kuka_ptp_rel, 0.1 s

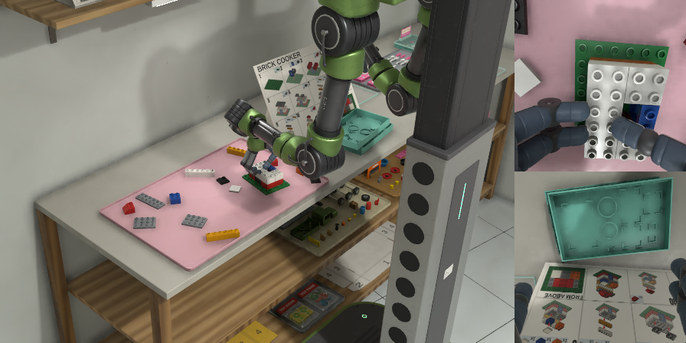R joints 16 6 115 -38 -102 -126, 465 -400 997, 0 0 -100, -9 100 0, 126, tips 0 -75 146, 12 74 147, -12 74 147. L joints -9 3 91 41 -96 91, 455 87 828, -4 -1 -100, -20 -98 2, 17, tips 0 17 126, 12 -17 128, -12 -16 128. Torso joints 700. Base. Camera -833 1528 2034, 57 -63 -53, -74 -68 1

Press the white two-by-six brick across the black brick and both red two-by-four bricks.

R: PTP_REL {A1 -0.03, A2 0.04, A3 -0.11, A4 -0.01, A5 0.03, A6 0.04}
L: PTP_REL {A1 0.21, A2 -0.44, A3 1.59, A4 0.32, A5 -0.61, A6 -0.37}
L: GRIP(17.0)
L: SET_thumb({thumb_x 0.0, thumb_y -0.9, thumb_z 0.2})
